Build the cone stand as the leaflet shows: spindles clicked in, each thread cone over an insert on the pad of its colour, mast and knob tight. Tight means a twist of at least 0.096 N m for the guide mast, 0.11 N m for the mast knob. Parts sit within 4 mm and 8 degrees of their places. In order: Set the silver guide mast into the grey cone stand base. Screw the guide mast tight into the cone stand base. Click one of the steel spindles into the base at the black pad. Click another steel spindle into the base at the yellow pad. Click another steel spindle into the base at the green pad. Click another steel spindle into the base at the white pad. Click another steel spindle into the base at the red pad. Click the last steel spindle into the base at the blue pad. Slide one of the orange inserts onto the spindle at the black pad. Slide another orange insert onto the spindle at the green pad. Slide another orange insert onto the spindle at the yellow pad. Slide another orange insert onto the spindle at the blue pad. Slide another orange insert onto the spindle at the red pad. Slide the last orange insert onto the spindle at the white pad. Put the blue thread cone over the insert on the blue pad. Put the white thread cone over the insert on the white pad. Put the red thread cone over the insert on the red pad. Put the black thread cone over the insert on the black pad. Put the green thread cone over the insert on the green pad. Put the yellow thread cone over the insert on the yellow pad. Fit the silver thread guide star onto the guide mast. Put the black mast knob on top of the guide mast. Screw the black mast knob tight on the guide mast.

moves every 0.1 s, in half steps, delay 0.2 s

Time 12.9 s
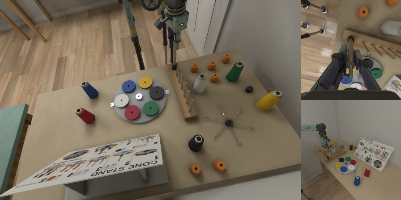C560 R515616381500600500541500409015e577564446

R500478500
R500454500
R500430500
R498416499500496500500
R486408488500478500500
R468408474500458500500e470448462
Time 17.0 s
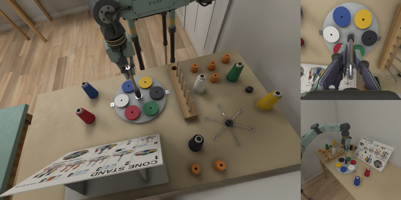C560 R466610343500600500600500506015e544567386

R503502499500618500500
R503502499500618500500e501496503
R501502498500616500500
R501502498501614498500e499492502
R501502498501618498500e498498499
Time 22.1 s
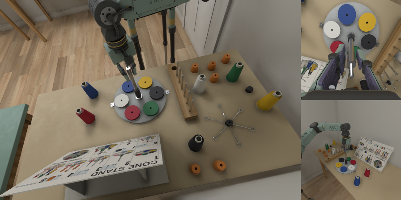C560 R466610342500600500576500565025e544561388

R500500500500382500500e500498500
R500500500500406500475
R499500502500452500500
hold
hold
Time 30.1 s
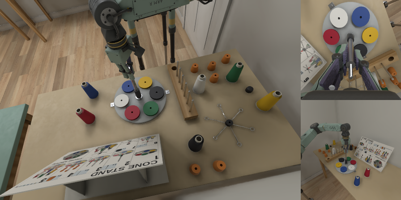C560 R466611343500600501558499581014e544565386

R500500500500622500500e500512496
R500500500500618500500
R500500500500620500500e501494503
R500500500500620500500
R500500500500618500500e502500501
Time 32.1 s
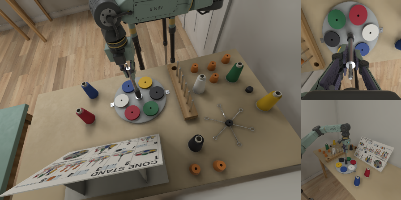C560 R466611343500600500403500524014e544570385

R501502498500570500500
R501500498500526500500
hold
hold
R501500498500500500511
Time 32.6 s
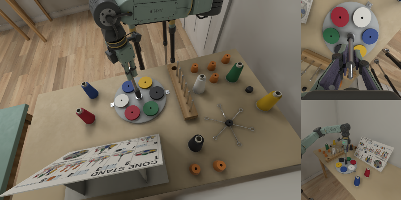C560 R466611343500600500436500577014e544574383

hold
hold
hold
R500500500500492500500
R500500500500452500500
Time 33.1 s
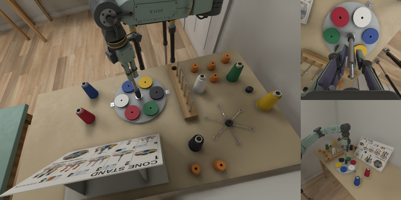C560 R467611342500600500436500577025e544574383

R500500500500408500500
R500500500500386500500
R500500500500382500500
R500500500500382500500
R500500500500382500500e499456520
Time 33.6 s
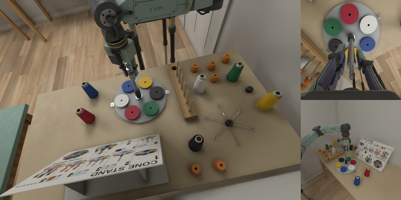C560 R466611342500600500402500521025e544567385

R500500500500380500500
R500500500500382500500e501488507
R500500500500382500500e501498503
R500500500500382500500e501506498
R500498500500382500500e503496504
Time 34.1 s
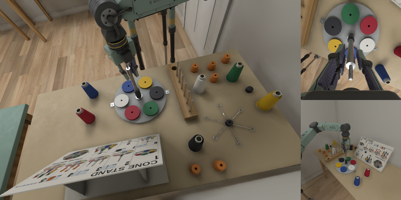C560 R466611342500600500435500424025e543561388

R500500500500382500500e501504498
R500500500500382500500e500498500
R500500500500380500500e501504498
R500500500500380500500e499496502
R500500500500380500500e501506498
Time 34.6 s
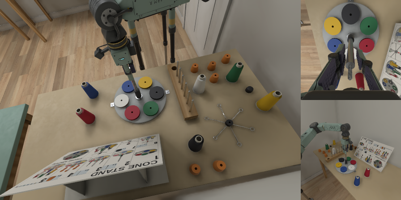C560 R466611342500600500536500407025e544561388

R500500500500382500500e499506497
R500500500500380500500e499506497
R500500500501380498500e498490504
R500500500500382500500e500498500
R499500502500382500500e502508496
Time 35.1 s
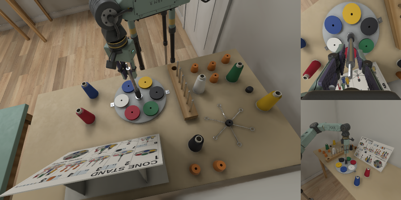C560 R466611342500600500599500489025e543561388

R500500500500382500500e501506498
R500500500500382500500e498490504
R500500500500382500500e499496502
R502500501500380500500
R500500500500392500475e496476512
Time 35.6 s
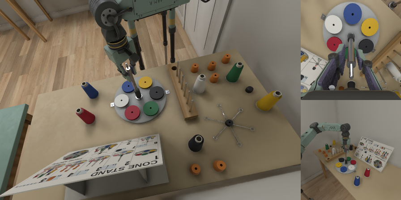C560 R466611342500600500556500583025e544561389

R500498500500430500500
R500500500500472500500
hold
R499500497500500500500
hold
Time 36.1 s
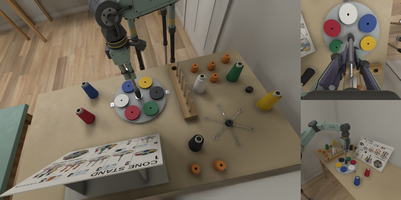C560 R467611343500600500496500600015e543557390

R499500497500508500500
R499500497500548500500
R499502497500592500500
R499502497500616500500
R500502500499620502500
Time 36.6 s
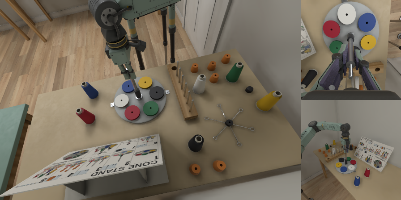C560 R467611343500600500518500598014e543560389

R500502500499622502500e507546483
R498502499500620500500
R498502499500620500500e498520490
R500502500500622500500e499506497
R500502500500622500500e500502500
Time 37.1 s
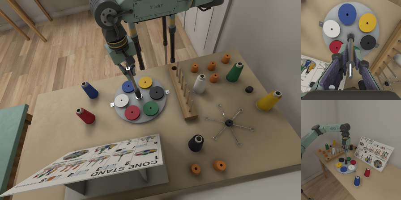C560 R466611343500600500595500530014e544569385

R500502500500620500500e500500500
R500502500500618500500
R500502500500618500500e500500500
R500502500500620500500
R502502501500620500500e501496503
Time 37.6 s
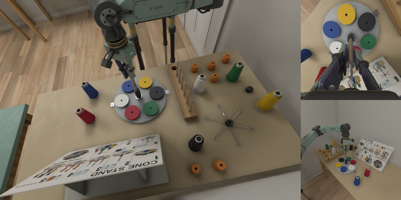C560 R466611342500600500571500429014e544570385

R500502500500620500500e501494503
R502502501500620500500e500500500
R503502499501618498500e498498499
R501502498501620498500
R503502499500620500500e499494502
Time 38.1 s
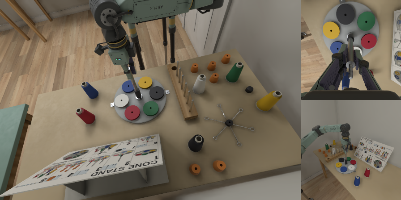C560 R466611343499600500471500404014e544570385

R503502499500620500500
R503502499500618500500e501494503
R501502498500620500500e500500500
R501502498498620499500e501506498
R501502498498618499500e500500500
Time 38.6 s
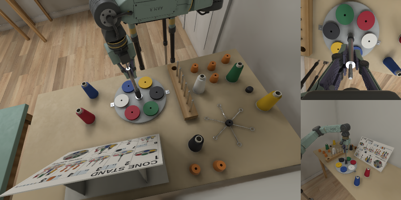C560 R466611343500600501402500482014e544570385

R501502498500620500500e501506498
R501502498500610500500
R501502498500572500500
hold
hold
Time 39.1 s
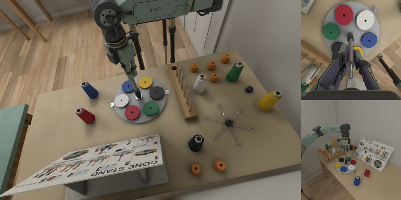C560 R466611343500600500433500575014e544573383

R501502498500500500500
hold
hold
R501502498500500500511
hold
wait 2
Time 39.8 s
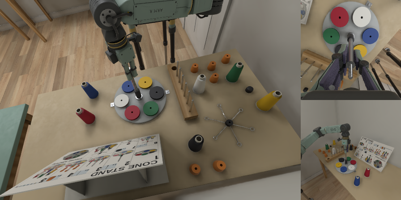C560 R466611343500600500437500578017e544573383

R500498500500490500500
R500498500500452500500
R500500500500408500500
R500500500500386500500e502460517
R500500500500382500500
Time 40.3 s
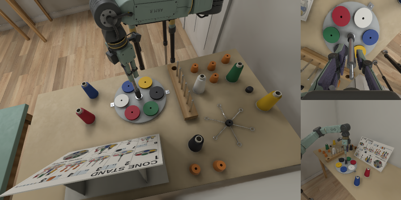C560 R467611342500600500421500561025e544570384

R500500500500380500500
R500500500500384500500
R500498500500382500500e499486506
R500498500500382500500
R500500500500380500500e500500500
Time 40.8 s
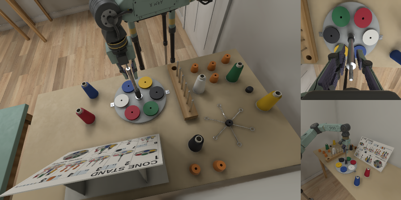C560 R467611342500600500408500460025e544561388

R500500500498380499500e502500501
R498500499500382500500e501506498
R500500500500380500500e501496503
R500500500500382500500e501504498
R500500500500382500500e502500501
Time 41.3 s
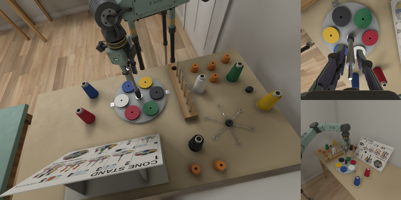C560 R466611342500600500493500400025e544561388

R500502500500380500500e501504498
R502500501500382500500e501496503
R500500500500380500500e500502500
R500500500500380500500e499496502
R498500499500382500500e499504497
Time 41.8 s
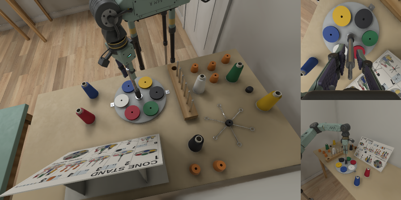C560 R467611343500600500585500447025e544561388

R500500500500380500500e499494502
R500500500500380500500e501504498
R500500500500384500500e500498500
R499500502500384500500e499504497
R500500500500382500500e499498502
